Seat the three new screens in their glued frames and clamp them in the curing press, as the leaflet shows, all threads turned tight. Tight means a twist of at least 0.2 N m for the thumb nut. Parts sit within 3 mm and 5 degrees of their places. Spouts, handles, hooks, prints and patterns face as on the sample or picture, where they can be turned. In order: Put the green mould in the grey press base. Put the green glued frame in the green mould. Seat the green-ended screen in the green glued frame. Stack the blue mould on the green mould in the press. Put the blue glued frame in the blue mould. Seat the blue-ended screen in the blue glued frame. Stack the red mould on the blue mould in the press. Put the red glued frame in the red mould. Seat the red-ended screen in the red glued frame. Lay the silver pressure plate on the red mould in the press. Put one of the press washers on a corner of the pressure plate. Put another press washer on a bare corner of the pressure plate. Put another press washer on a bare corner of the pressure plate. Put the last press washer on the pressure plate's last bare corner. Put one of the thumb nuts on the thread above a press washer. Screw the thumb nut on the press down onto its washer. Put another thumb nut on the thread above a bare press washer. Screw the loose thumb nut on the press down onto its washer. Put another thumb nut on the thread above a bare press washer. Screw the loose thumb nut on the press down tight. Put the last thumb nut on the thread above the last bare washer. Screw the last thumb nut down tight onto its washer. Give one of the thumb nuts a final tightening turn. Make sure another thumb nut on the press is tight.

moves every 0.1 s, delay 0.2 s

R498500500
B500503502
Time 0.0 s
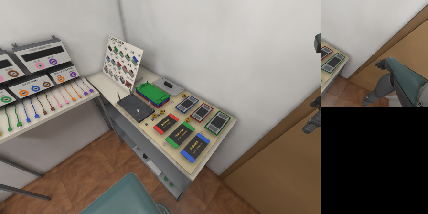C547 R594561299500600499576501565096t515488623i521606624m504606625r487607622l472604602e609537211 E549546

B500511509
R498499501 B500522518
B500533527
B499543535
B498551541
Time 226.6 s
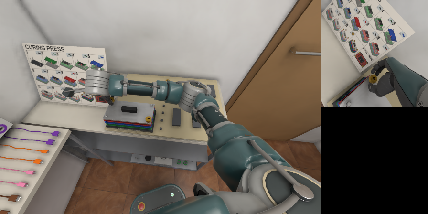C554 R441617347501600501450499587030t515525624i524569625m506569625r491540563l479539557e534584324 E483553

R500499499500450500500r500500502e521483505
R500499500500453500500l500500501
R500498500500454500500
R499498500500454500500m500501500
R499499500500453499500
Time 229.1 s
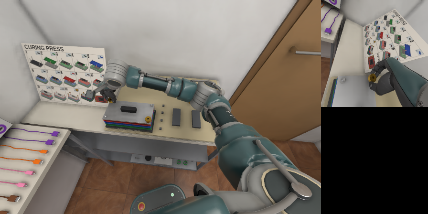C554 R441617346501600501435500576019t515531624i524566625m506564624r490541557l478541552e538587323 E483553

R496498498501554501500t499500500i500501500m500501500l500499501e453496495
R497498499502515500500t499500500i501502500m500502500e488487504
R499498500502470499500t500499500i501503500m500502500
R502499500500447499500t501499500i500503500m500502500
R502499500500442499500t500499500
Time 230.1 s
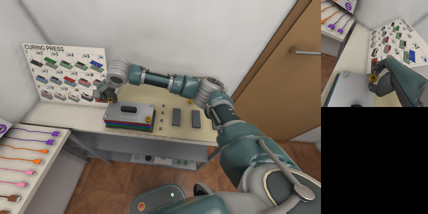C554 R441617346501600501405501530028t514526624i524569625m506568625r490540559l478540554e543582325 E483553

R499499500500451499500l501498503
R499499500500449499500t500500501i500499500r500500504l500500504
R499499499500446499500t500504500i500496500m500496500
R498500498500443499500
R498500499500443499500t500505500i500495500m500496501
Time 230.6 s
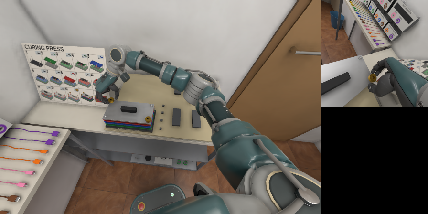C554 R441616347501600502414502449030t515525624i524569625m506569625r490540565l479538559e533579326 E483553

R499501498500445498500t500502500i499499500m500501500e431468486
R500500498500458498500t500507498i499497499m500498499r500501499l500500499e445468484
R500498499500480499500t501514496i499495498m500496497r500500497l501500497
Rt501516495i499493498m500494498
Rt500516495i499492498m500494498r500500497l501501497
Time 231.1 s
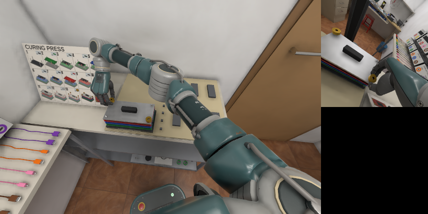C554 R441616347501600501487501401021t516529624i523565625m506565624r490540565l479539558e501566320 E483553

R501499498501500500500t500513496i499493498m500495499r500500497l501501497
Rr500500497
Rr500500497l500500498
R501499499501512500500t501514496i499493498r500500497l500500498e515501507
R501499499501533500500e544506516
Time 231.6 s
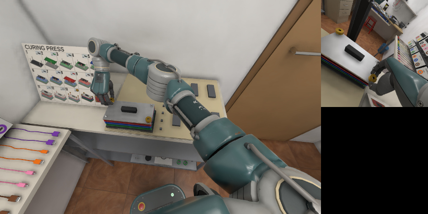C554 R441616347501600501488501401020t516530624i523565625m506564624r490540560l479540554e501566320 E483553

R502499499501549501500t501515496i499492498m500495498r500501498l500501498
R502499499500556502500
R501499498500557503500m500494498
R500499498500553502500t503514496r499501499l500501499
R500499498500549502500
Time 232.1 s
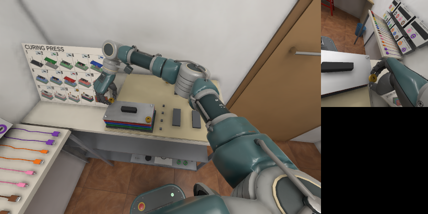C554 R441617347502600502424502435019t514531624i524565625m506565625r491541557l479541552e525570327 E483553

R499499498501546502500t504512496i499493498r499501499
R499499498501544502500e520500499
R499499498500543501500t505512497i499494499r500502499e508518495
R499499498500547501500e494539490
R499498499501552501500i498493498e483539489
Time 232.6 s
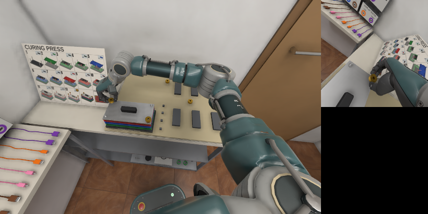C554 R441617346500600501401500517019t514531624i524565625m507565625r490542556l478542551e544572327 E483553

R499498499501556501500t504511497
R498499499501559501500t503509497i499494498m499495498
R497499499501560501500t501504499i500497499m500498499
R497498499501556500500t499500500i501500500m500501500e450500494
R498498499501520499500t499500500i500502500m501502500e483487503
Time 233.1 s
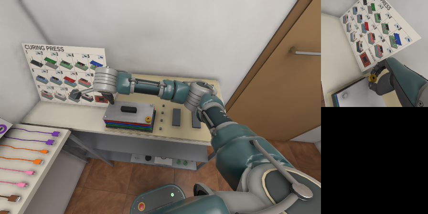C554 R441617346500600501461499592020t515530624i524565625m506564625r490543556l478542551e534586323 E483553

R500498500501474499500t500499500i500503500m500502500
R503499500500448499500t501498500i500504501m500501500
R502499500500442499500t500498500i500504501m500503500
R500499500501444499500t500498500i500502500m500502500
R499500500501448499500t500498500m500501500r500498504l500499504
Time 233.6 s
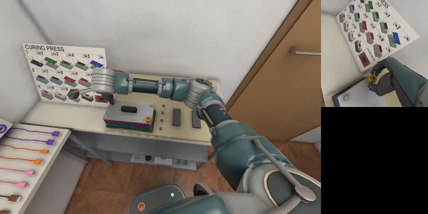C554 R441617346501600501446500584026t515527624i524568626m506568625r490543556l478542551e534583324 E483553

R499500500500450500500t500498500l500499503
R500499501500452500500r500498507l501498506
R500499501500452500500r500499504l500500503
R499499500500452499500r500500504l500500503
R498500499500452499500r500500502l500500502
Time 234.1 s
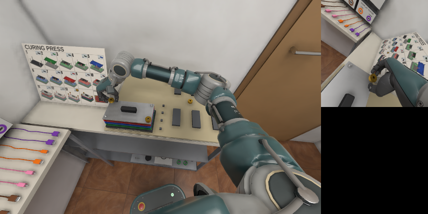C554 R441616347501600502400501496030t515525624i524570625m506569625r490541562l478540556e541579326 E483553

R498499499500449499500t500505500i500495500m500495500r500500503l501499503
R499500499500444499500
R499500499500443499500i500494500m500495500
R499500498500446498500t501501499i499499499m500500499e433471488
R500499498500461498500t501508498i499496499m500498499r500500498l500500498e448471488
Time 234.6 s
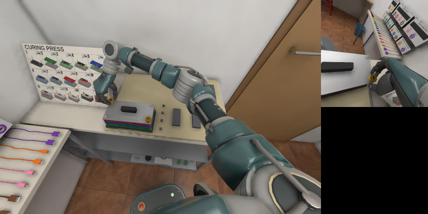C554 R441617347500600501439501421023t515528624i524566626m506566625r490541566l479539560e524576326 E483553

R500499500501501500500t501515496i499495498m500496498r500500497
R501500500501537501500t500516495i499494498m499494498l501500497e546510514
R503499499501553501500t499514496r500500497l501501497
R502499498500557501500t501511498m500495499r500500497
R501499498500555502500t503512497i499493498m500494498l500500498e557508504
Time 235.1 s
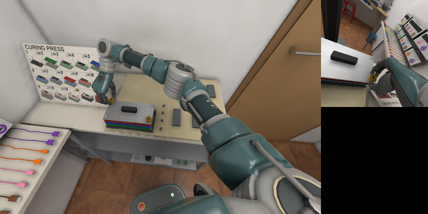C554 R441617347501600502445502417019t514531624i524565625m506564624r490541563l479539557e515569325 E483553

R500499498501550502500t504514496i499492498m500493497r500500497l500500498
R500499498501547502500m500492497l500500498
R500499498500545502500r500501497l500501498e523500499
R499499497500544502500t504513496l500501498e512517495
R498499497501547501500e497538490
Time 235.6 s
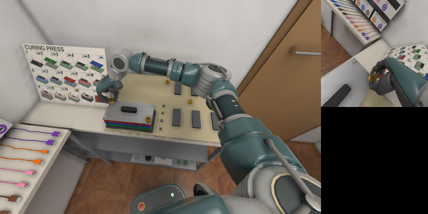C554 R441617347501600501400501497019t513531624i524565625m506564625r490541559l479540553e542572327 E483553

R499499498501552501500t504512497i499493499m500493498r500501498l500501499e485541488
R499499499501556501500l500501499
R498499499501558501500t503511497m500494498
R497499499501559501500t501505499i499497499m500497499
R497499499501560501500t499500500i500500499m500501500r500499501l500499501e449501494
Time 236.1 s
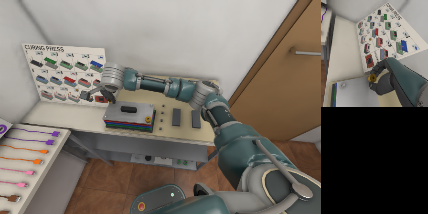C554 R441617346500600501438500579019t514530624i524565626m506564625r490542556l478542551e539586324 E483553

R498499499501545500500i500502500m500502500e461492497
R498499499502521499500t501499500i500503500m500502500r500500501
R500499499t501499499i500503500m500502499
Rt501498500i500503500m500502500
Rt501498500m500502500
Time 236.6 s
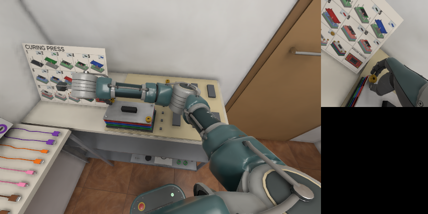C554 R440617346500600502507498600025t513528624i524567625m506567625r490542557l478541552e520586322 E483553

R499500500500484500500m500501500
R500500500500461499500t501498500r500499502l501500502e536494509
R502499499500446499500r500497503l500500503
R502499499500441499500r500499506l500499503
R501499499500443499500t501499500i499500500l501498503e538489504
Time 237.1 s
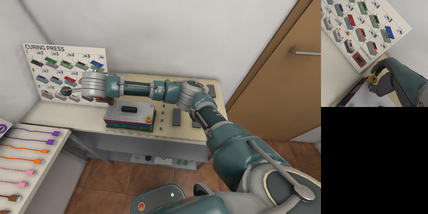C554 R441617346501600502460499592029t514525624i524569625m506569625r491540559l478541554e532584324 E483553

R500498499500448500500r500500503l501498503e527482505
R499498500500452500500m500501500r500500502l501499504
R500499501500454500500r500500502l500500503
R500499500500454500500
R499499500499454500500
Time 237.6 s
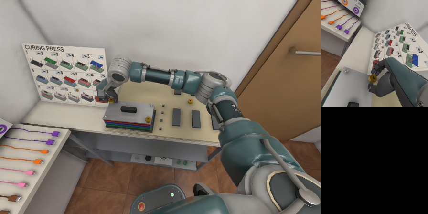C554 R441617347502600502404501528030t515524624i523569625m506569625r491540564l479538558e544578326 E483553

R499499499500452499500
R499500499500450499500t500503500i500497500m500498500r500500501
R498499499500446499500t500505500i500495500m500496500
R498500499500443499500
R499500499500445499500t500504500i500501500m500496501
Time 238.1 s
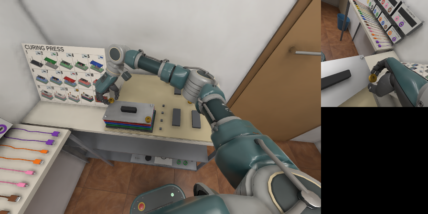C554 R441617347501600501418502442028t515525624i523568625m506569625r491540566l479539560e532576326 E483553

R499500498500449498500t500502499i500498499m500501500e433469483
R500499498500466498500t501508498i499494499m500498499r499501498l500501498
R500497499501486499500t501514496i499492498m500495497r500500497l501500497
Rt501516495i499492498m500494498r500500497l501500497
Rt501517495i499491497m500494498r500500497l501501497
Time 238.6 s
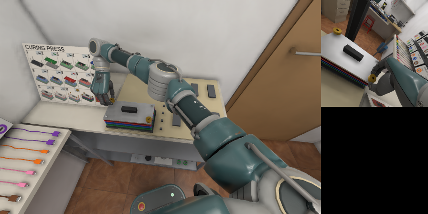C554 R441617347501600501487501401022t516528624i523565625m506565624r490541565l479539559e503566321 E483553

R501500499501502500500t501517495i499490497r500500497l501500498
R500499499501518500500t503526491i498486496m499490496r500500497l500500498e524499510
R500499499501539501500t503527490i498485495m499490496r500500497l500500498e552501520
R501499498500552501500t503527489i498484495m499490496l500500498
R501498498500557502500t503526490r500501497l500501498
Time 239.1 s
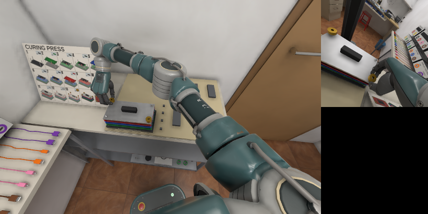C554 R441617347502600502469503405019t515531624i524565625m506563624r490540560l479539555e506565323 E483553

R500498498500555502500t504525490i498486495l500501498
R500498498501550502500t505524492i497487496m500491497
R499498499501546502500t505521493i497488497m501492497r499501499l500501499
R499498499501543502500t506520493
R499498499500540502500t505518494i498489496m500493497r499501499e515495500
